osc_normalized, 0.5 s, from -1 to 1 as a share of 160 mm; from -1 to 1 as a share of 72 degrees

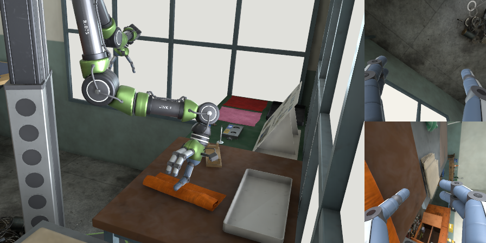R 330 -420 91, -65 -64 -40, -29 -27 92, 53, tips 0 -37 145, 12 33 147, -12 33 147. L 253 741 165, 0 0 -100, -100 0 0, 126, tips 0 75 145, 12 -74 147, -12 -74 147. Base. Camera 125 -1246 593, 24 90 -35, 97 -24 5

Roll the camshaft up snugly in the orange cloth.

[-0.255, 0.218, -0.140, 0.000, 0.000, 0.000, 0.20, 0.000, 0.000, 0.000, 0.000, 0.000, 0.000, 0.000, 0.000, 0.000, 0.000, 0.000, 0.000, 0.000, 0.000, 0.000, -1.00, 0.000, 0.000, 0.000, 0.000, 0.000, 0.000, 0.000, 0.000, 0.000, 0.000, 0.000, 0.000]
